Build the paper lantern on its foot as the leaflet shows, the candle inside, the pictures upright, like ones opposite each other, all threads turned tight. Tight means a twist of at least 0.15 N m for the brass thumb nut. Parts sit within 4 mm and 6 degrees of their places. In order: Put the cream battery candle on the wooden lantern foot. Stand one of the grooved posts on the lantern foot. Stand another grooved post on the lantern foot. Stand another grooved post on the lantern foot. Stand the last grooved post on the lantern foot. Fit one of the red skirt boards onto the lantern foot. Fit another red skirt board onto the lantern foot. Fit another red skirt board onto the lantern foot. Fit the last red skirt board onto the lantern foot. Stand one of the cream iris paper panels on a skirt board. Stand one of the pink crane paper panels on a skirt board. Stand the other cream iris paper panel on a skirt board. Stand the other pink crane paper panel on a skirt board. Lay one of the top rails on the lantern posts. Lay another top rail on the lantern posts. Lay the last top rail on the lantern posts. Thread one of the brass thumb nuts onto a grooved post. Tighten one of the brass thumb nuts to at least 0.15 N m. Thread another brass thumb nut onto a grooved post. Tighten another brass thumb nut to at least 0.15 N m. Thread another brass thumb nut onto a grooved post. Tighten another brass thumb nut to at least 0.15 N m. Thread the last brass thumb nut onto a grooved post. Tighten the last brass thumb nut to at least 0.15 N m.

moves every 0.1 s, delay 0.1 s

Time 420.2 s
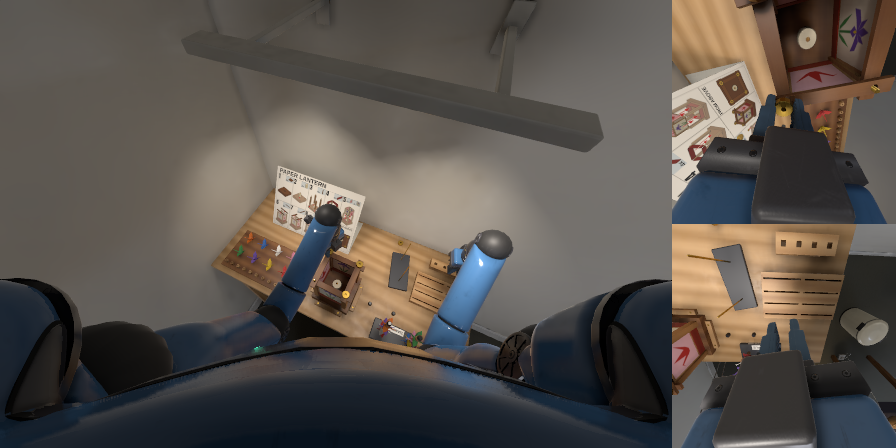C558 R598681318506599509598496478018e556654250 L494692341500600500414500449025e459650271

L500499500500553500500
L500499500500550500510
L500499500500531500508
L500499500500511500500
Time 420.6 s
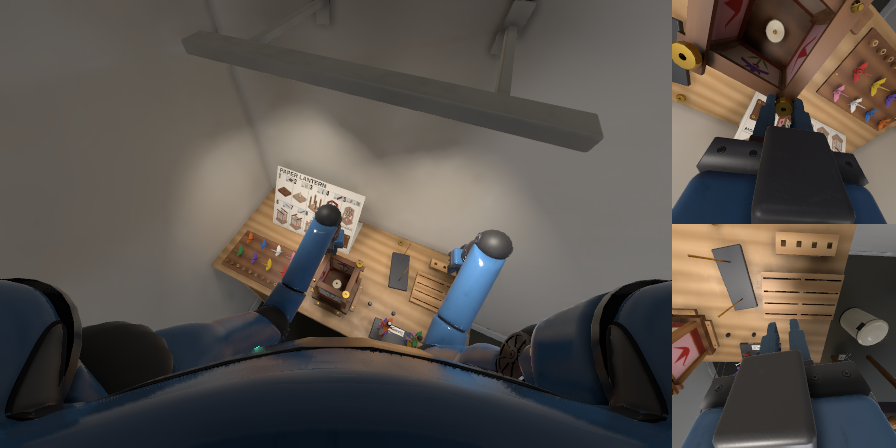C558 R598681318506599509598496478018e556654250 L494692341500600500402500521025e459650271

hold
hold
L500500499
hold
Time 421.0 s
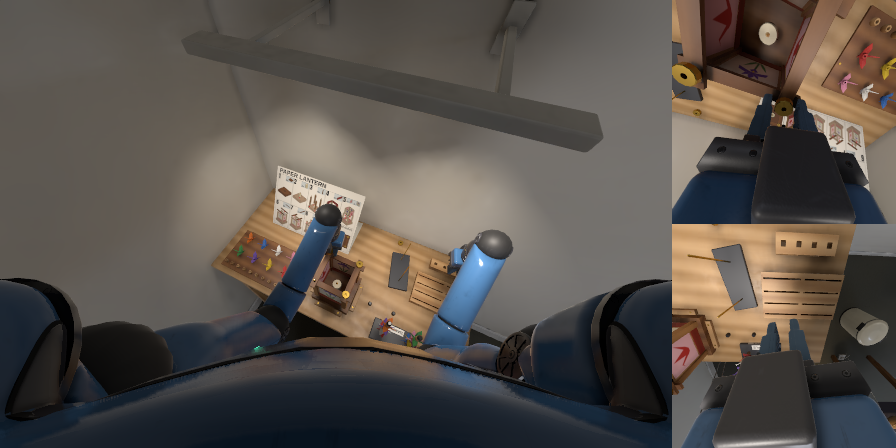C558 R598681318506599509598496478018e556654250 L494692341500600500403500525033e459650271

hold
L500500500
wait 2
L500500500500478500500
L500500500500456500500
L500499500500449500500
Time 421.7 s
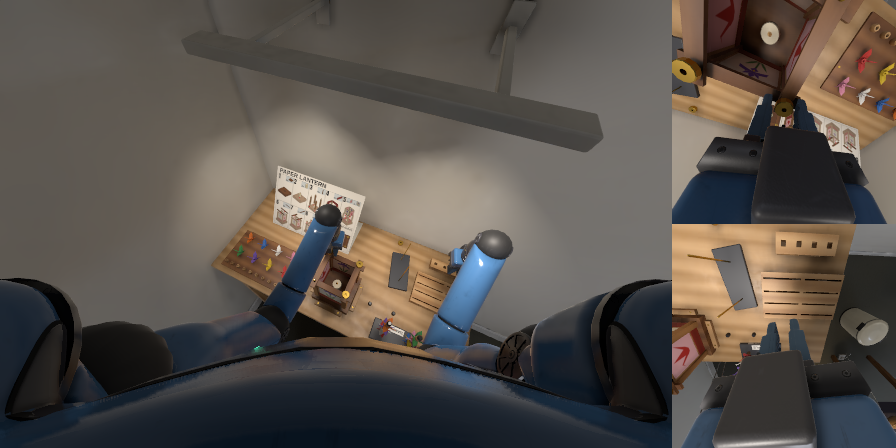C558 R598681318506599509598496478018e556654250 L494693341500600500400500502033e459650271

L500499500500449500500
L500500500501449500500
L500500500501449500500
L500500499500449500500
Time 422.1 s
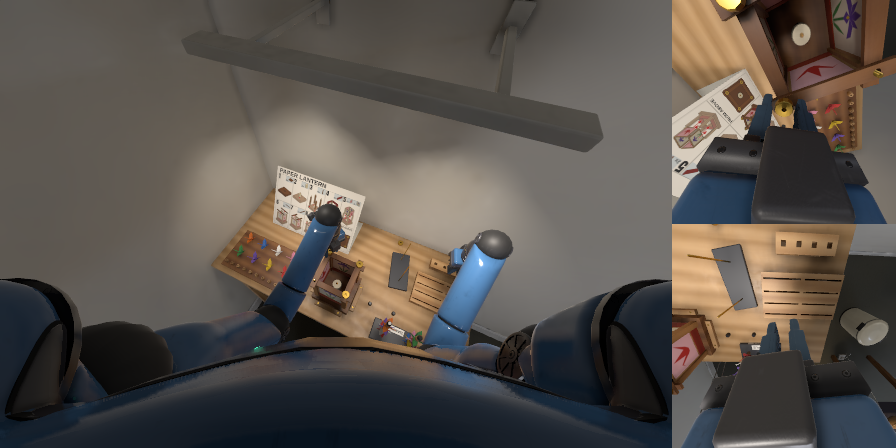C558 R598681318506599509598496478018e556654250 L494692341499600501427500431033e459650271

L500500500500449500500
L500500500500449500500
L500499500500449499500
L500499500500449499500
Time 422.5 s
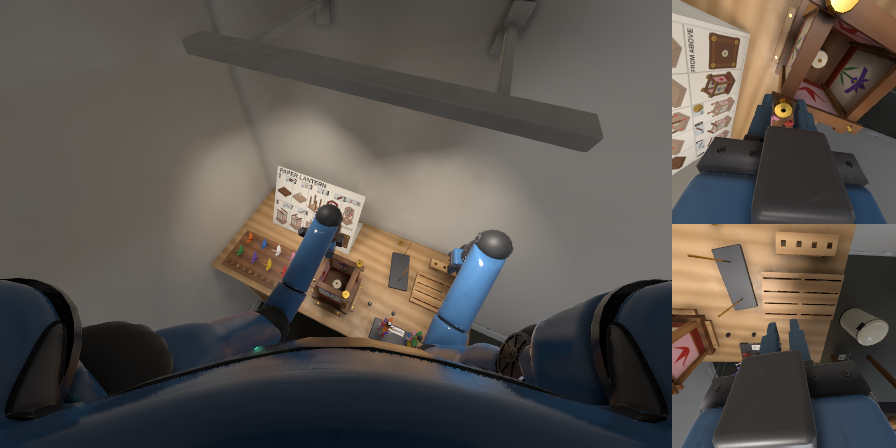C558 R598681318506599509598496478018e556654250 L494692341499600500497500400033e459650271

L500500500500449500500
L500500500500449500500
L500500499500449500500
L500500499500448500500
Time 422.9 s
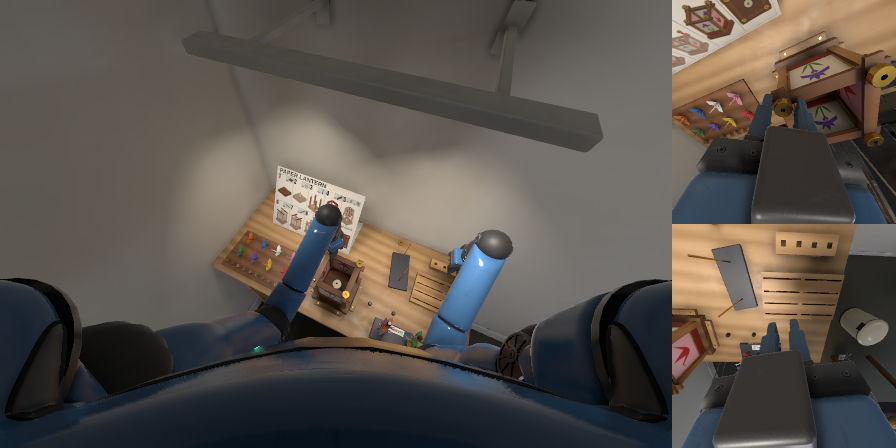C558 R598681318506599509598496478018e556654250 L494692341500600500568500427033e459650271

L500500500500448500500
L500499500501449500500
L499499500501449500500
L499500500500449500500
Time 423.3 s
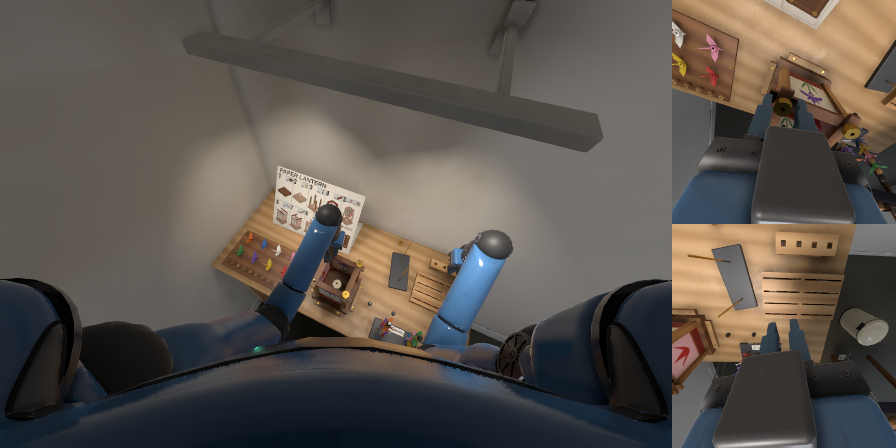C558 R598681318506599509598496478018e556654250 L494692341499600501600501497033e459650271

L500500500500449499500
L500500500500449499500
L500500500500449500500
L500499500500449500500
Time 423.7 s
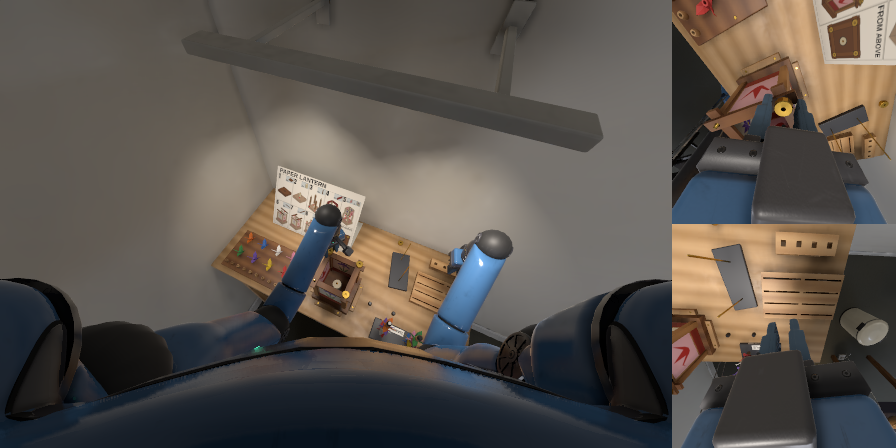C558 R598681318506599509598496478018e556654250 L494693341500600500573500568033e459650271

L500499500501449500500
L500500499501449500500
L500500499500452500500
L500500500500470500500
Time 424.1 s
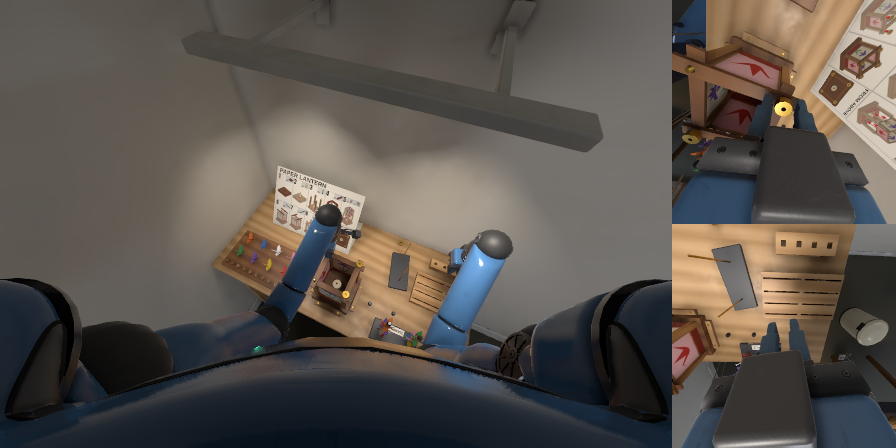C558 R598681318506599509598496478018e556654250 L494692341499600500504500600033e459650271

hold
hold
L500500500500500500467
hold
hold
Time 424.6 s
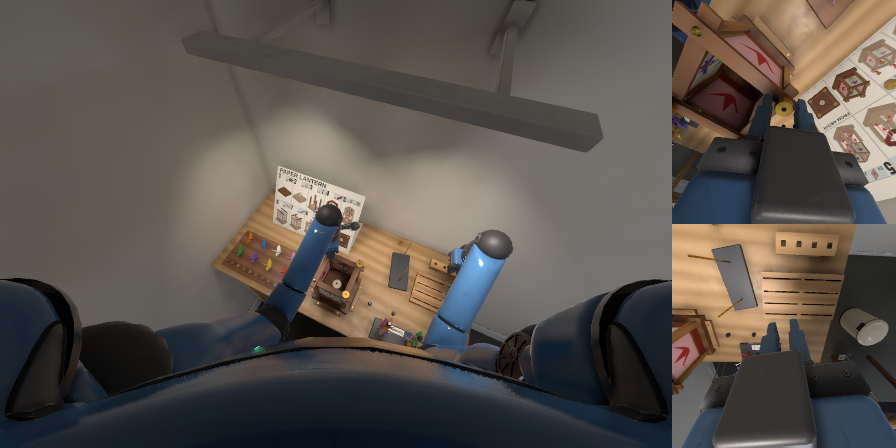C558 R598681318506599509598496478018e556654250 L494693341499600500487500599033e459650271

hold
hold
hold
hold
hold
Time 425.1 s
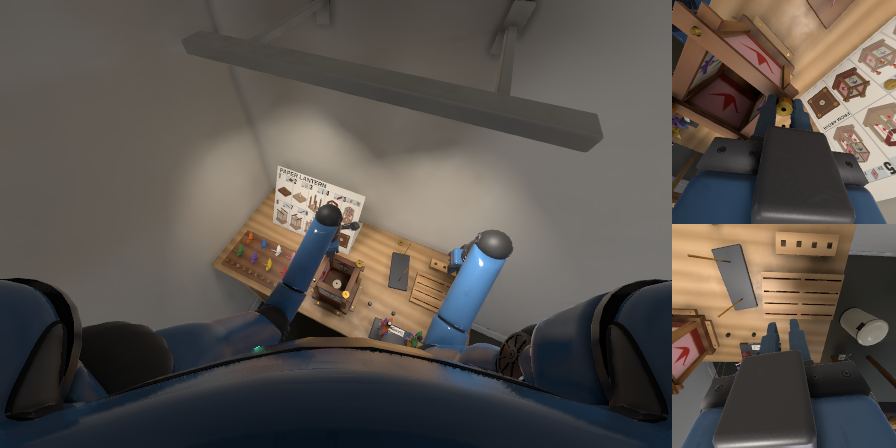C558 R598681318506599509598496478018e556654250 L494693341499600500487500599023e459650271

L500499500500522500500
L500499500500544500500
L500499500500550500500
L500499500500551500500
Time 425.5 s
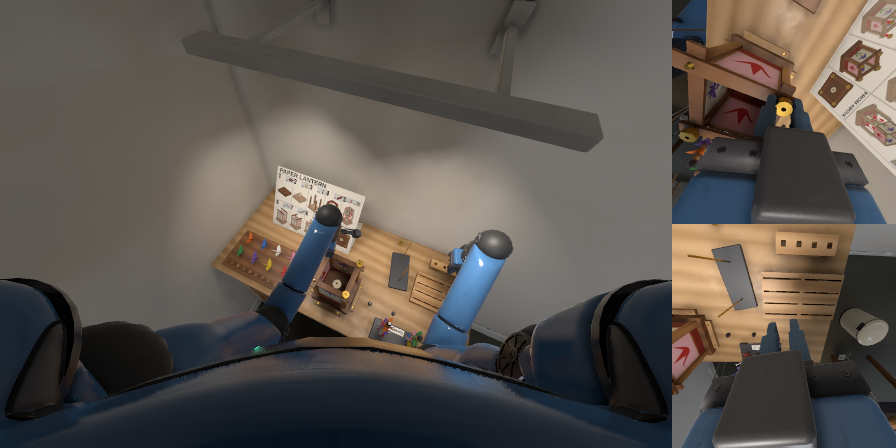C558 R598681318506599509598496478018e556654250 L494693341499600500538500593023e459650271

L500499500500551500500
L500499500500551500500
L500499500499551500500
L500499500499551500500
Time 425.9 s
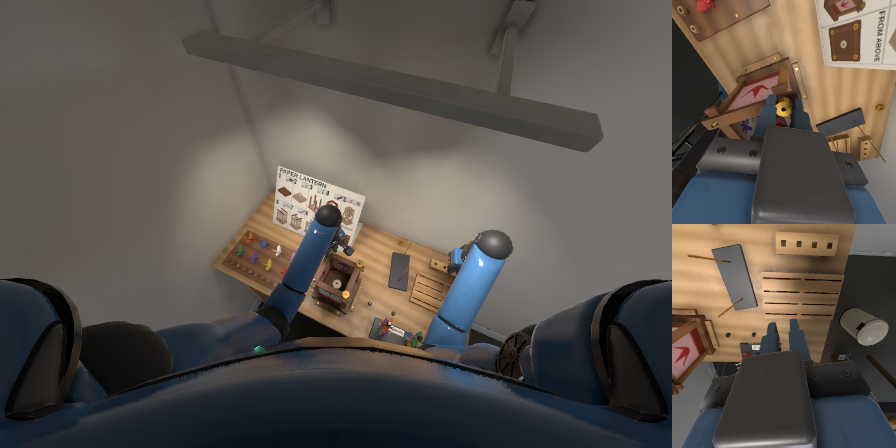C558 R598681318506599509598496478018e556654250 L494693341499600500592500539023e459650271

L500499500500552500500
L500499500500552500500
L500499500500551500500
L501499500500551500500
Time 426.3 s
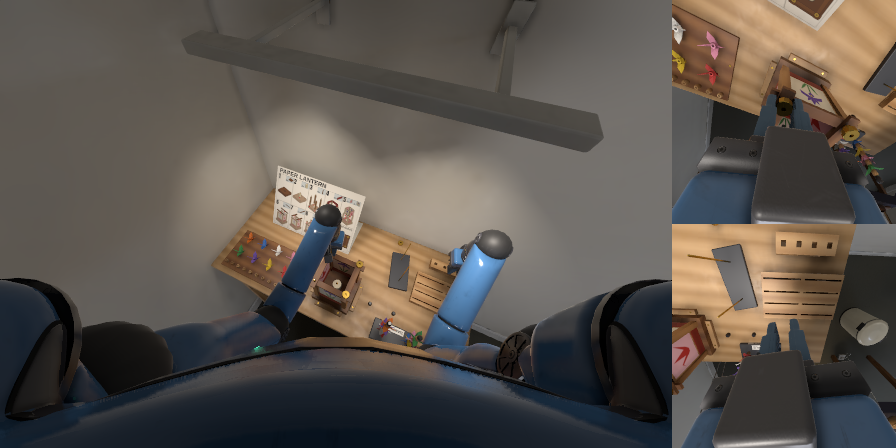C558 R598681318506599509598496478018e556654250 L494693341500600500593500462023e459650271

L501499500500551500500
L501499500500551500500
L500499500500551500500
L500499500500552500500
